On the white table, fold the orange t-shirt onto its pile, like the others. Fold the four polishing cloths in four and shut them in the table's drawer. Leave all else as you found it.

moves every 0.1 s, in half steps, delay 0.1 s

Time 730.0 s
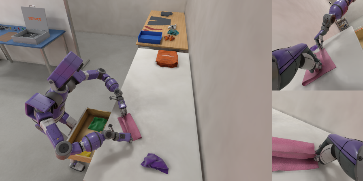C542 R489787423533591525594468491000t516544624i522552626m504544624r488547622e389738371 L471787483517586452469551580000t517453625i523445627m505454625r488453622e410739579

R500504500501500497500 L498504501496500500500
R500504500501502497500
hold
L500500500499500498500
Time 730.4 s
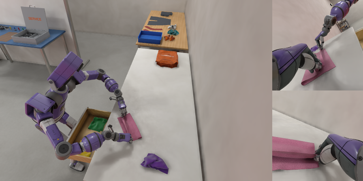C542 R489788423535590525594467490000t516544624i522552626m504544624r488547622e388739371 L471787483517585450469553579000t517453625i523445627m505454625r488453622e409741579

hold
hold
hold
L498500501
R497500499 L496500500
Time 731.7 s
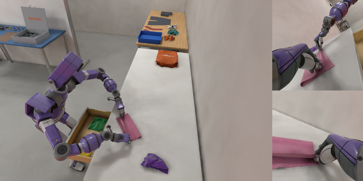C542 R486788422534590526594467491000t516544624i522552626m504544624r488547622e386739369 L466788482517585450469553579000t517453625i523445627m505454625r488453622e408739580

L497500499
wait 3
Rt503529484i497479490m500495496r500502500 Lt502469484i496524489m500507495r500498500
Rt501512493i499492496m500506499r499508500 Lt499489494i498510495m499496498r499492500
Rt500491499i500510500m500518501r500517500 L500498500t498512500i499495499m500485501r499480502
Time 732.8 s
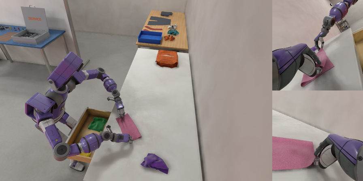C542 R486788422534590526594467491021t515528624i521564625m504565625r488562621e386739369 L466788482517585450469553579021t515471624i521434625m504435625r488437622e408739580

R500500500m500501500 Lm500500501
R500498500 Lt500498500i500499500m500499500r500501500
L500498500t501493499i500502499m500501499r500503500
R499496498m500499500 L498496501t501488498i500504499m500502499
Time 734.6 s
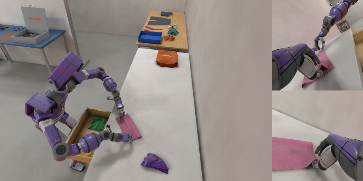C542 R485787421533591525594468491024t515527624i521567625m504566625r487567622e385737368 L465786482517585451469552579023t515472624i521434625m504434625r488433622e408737581

R488496492 L495498508
R489496493497498503500 L496498508
R487496494498498505500 L497498510503500501500
R489496493500500504500 L497498510
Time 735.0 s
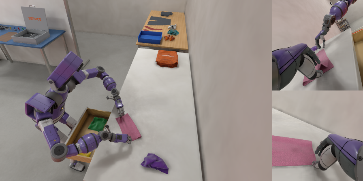C542 R482786419531592524595470493024t515527624i521567625m504566625r487567622e384735366 L464786484517586451468551580023t515472624i521434625m504434625r488433622e407735583

R489496493500500504500e497484491 L496498508
R492496495 L496500506503500501500
R494496496
hold
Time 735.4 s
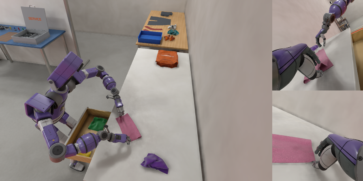C542 R480785418528593524596473493024t515527624i521567625m504566625r487567622e383733364 L464785486517587453468550580023t515472624i521434625m504434625r488433622e407733584

hold
hold
R500496500499502503500t500493500i500506500m500507500r500507500 L500494500t500506500i500494500m500494500r500494500
R499490498500504504500t500492500i500508500m500508500r500508500 L500488500502500499500t500511500i500488500m500489500r500489500
R499484498500508506500 L501482497506500500500
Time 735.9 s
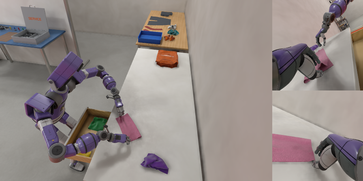C542 R480784418527593523596474492030t515524624i521569625m504569625r487570622e383732364 L464785486516587453467549581029t515475624i521432625m504431625r488430622e407732584

R499480496498512507500 L502478495507500502500t500507500
R497476497499514509500 L504472494509500501500
R495474498500516511500 L506472493509498501500
R494476500500516513500 L507474491509498501500
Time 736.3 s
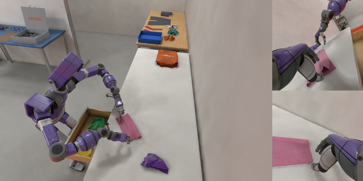C542 R479780417524595521596479483040t515519624i521575625m504574625r487574622e385729365 L464780485516590459467545583046t515483624i521423625m504423625r488422622e410727584

R494478502500516511500 L509480490509500501500e518482491
R494482502499516509500 L511486490511500502500
R492488503499516509500 L513492489511498502500
R491490503500518506500 L515498488510498503500
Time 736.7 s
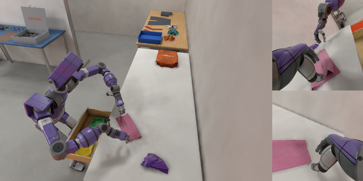C542 R477776417519597518595487471040t515519624i521575625m504574625r487575622e388727366 L466776483516593466466538586046t515484624i521422625m504423625r488422622e414724581

R489490506501520504500 L520498484510498505500
R488492507501520502500 L525498482510496505500
R486494507501520502500 L528500479510496505500
R483494511501520502500 L532498477508498505500
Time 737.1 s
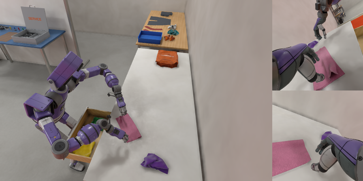C542 R475774418519597516590489458040t515519624i521575625m504574625r487575622e390727367 L471776480513595473463530588046t515484624i521422625m504423625r488422622e420726576

R482494515501518502500 L534498477511498507500
R480496516501518502500 L536498476510498505500
R480496516501520502500 L537500474510498505500
R479496518501520502500 L536500472510498505500
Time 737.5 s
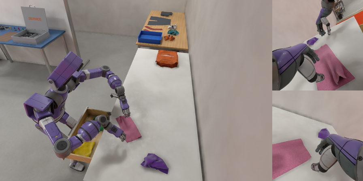C542 R471773421520597514583491445040t515519624i521575625m504574625r487575622e392728370 L478776475509598480461522589046t515484624i521422625m504423625r488422622e427727568

R480496520501520502500 L535500472510498505500
R479498518501518502500 L532500476510496505500e532492459
R478498521501518502500 L531500474510496505500
R479498523503520501500 L527500475510498505500
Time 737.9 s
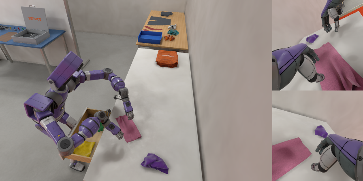C542 R466772425521597512574492434040t515519624i521575625m504574625r487575622e396729374 L485776470506599488458513590046t515484624i521422625m504423625r488422622e434726558

R480500527503520501500e523492523 L523502475510500505500
R479504531503520501500e528482524 L519508476508500504500
R481502535504518500500e530480529 L518516474508498504500
R482504539505516502500e528484530 L515520477508498504500
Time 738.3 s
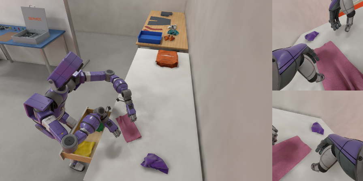C542 R462772431522597511564494423040t515519624i521575625m504574625r487575622e401727379 L490777465502600495457506590046t515484624i521422625m504423625r488422622e438726549

R484504538504514500500e529482532 L511520479507500502500
R487506528503512501500e522486526 L508518486504500500500
R492502520503508501500e515488518 L505512492503500501500
R497500510 L502504495
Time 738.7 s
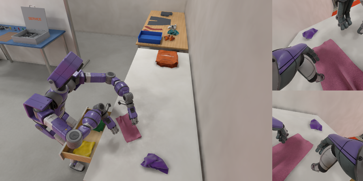C542 R459773438523597511556496417040t515519624i521575625m504574625r487575622e406724384 L492781461500600499457501590046t515484624i521422625m504423625r488422622e440727544

hold
L500500500
hold
hold
L500502500
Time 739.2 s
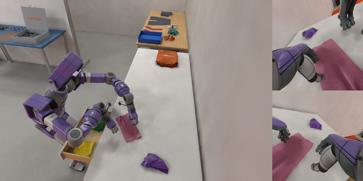C542 R459773439523597512555497417040t515519624i521575625m504574625r487575622e406724385 L492782461500600499457501590046t515484624i521422625m504423625r488422622e440727543

L502506499
L503512501
L503516501
L503518501
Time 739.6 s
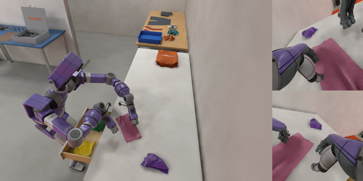C542 R459773439523597512555497417040t515519624i521575625m504574625r487575622e406724385 L493784461500600499457500590046t515484624i521422625m504423625r488422622e440728543

L503518501502500499500
L503518501
L504516500
L503512501
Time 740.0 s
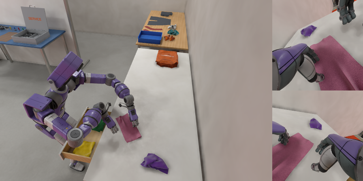C542 R459773439523597512555497417040t515519624i521575625m504574625r487575622e406724385 L494788461500600500457500590046t515484624i521422625m504423625r488422622e440730542

L503508501
hold
hold
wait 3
L500504500
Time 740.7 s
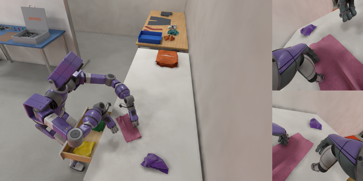C542 R459773439523597512555497417040t515519624i521575625m504574625r487575622e406724385 L494789461500600500457500590046t515484624i521422625m504423625r488422622e440730542

hold
L500504500
L500504500
L500506500
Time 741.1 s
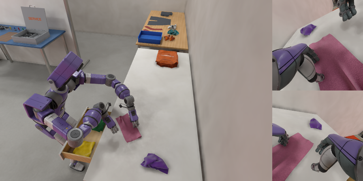C542 R459773439523597512555497417040t515519624i521575625m504574625r487575622e406724385 L494789461500600500457500590046t515484624i521422625m504423625r488422622e440731541

L500506500
L498506501
L498506501
hold
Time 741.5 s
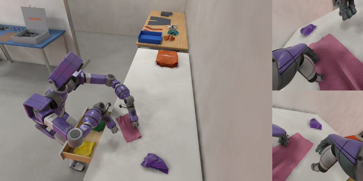C542 R459773439523597512555497417040t515519624i521575625m504574625r487575622e406724385 L494790461501600500457500590046t515484624i521423626m504423625r488422622e440731541

Li501500501
Lt501500501
hold
R500500500 Lt501495500i500505500m500504500r500505500
L498508501500500500500i500506500m500505500
Lt500494500r500506500
L499508503498500501500t500499500i500502500m499500500r500504500
Lt501494499i500503499m500501500r500505500
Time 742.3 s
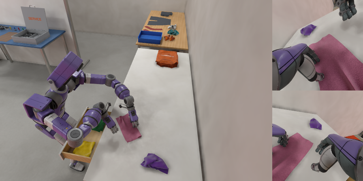C542 R458773439523597512555497417040t515519624i521575625m504574625r487575622e406724385 L494790461501600499457501590038t515481625i521427626m504427625r488428622e440731542

Lt501489498i500506499m500502500r500505500
L500508500t501489498m500503499
Li500505499
Lt501494499i500504499m500503499r500502500
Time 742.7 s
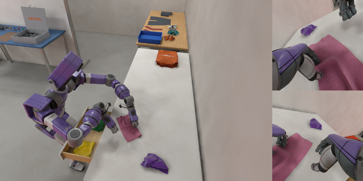C542 R459773439523597512555497417040t515519624i521575625m504574625r487575622e406724385 L494790461501600499457502590026t515472623i521432625m504429624r488433622e440731542

Lt500498500m500502500r500502500
Lt500500501i500501501
Lt500502501m500500501r500502500
Lt500498500i500503500m500502501r500502500
L499508503500500500500t500496499i500504499m500503500r500503500
Lt500495499i500504499m500503500
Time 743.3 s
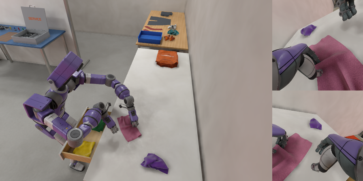C542 R459773439523597512555497417040t515519624i521575625m504574625r487575622e406724385 L494790461501600498457502590020t515469623i521435625m504433625r488436622e440732542

L499508503500500500500i500504499r500502500
Lt500497500m500502500
Lt500497500i500503500r500501500
Lm500502500r500502500
Lt501496499i500503500m500502500
Li500504499m500503500r500502500
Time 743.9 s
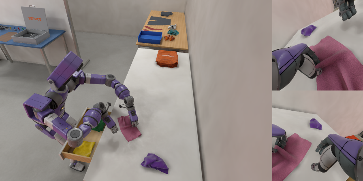C542 R459773439523597512555497417040t515519624i521575625m504574625r487575622e406724385 L494790461501600497457503590011t515464622i521439624m504436625r488440622e439732542

Lr500502500
hold
L500508504t500500501i500501500
L500508504500500500500t501492498i500506499m500503500
L500508504499500498500t502480492i499513496m500507498
L500510504497500499500t503471486i499518493m500510496r500502500
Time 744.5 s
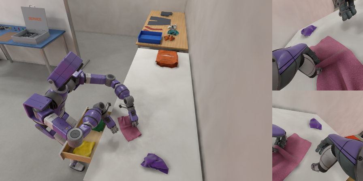C542 R459773439523597512555497417040t515519624i521575625m504574625r487575622e406724385 L494790461502600497457504590002t516459621i521443624m504440624r488442622e439732543

Li499516493m500509496r500503500
L499508503500500500500i499517493
Lt503475487m501507497
L499510503i499518492m501508497r500502500
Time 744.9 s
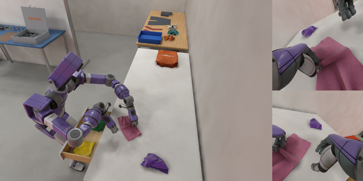C542 R458773439523597512555497417040t515519624i521575625m504574625r487575622e406724385 L494790461503600495457506590000t516458621i520443624m504442623r488445622e439732543

Li499519492
Lt503474487
L501508502m500508497
Lr500501500
Lt504474486i504520492m501508497
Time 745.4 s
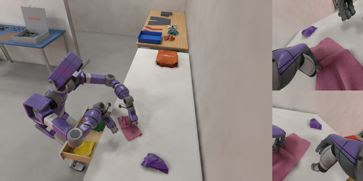C542 R458773439523597512555497417040t515519624i521575625m504574625r487575622e406724385 L494790461503600495457506590000t515457621i516442624m503444624r488446622e439732543

Lr500502500
Li502521491
Lt502473486m500509496
Lm500510496
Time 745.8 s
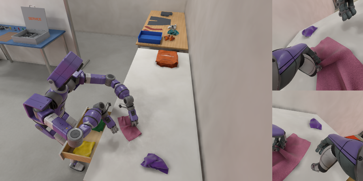C542 R458773439523597512555497417040t515519624i521575625m504574625r487575622e406724385 L494790461503600495457506590000t516457622i521443625m504443624r488448622e439732543

Li498521491
hold
Li499522491r500501499
Lt502472485m500510495
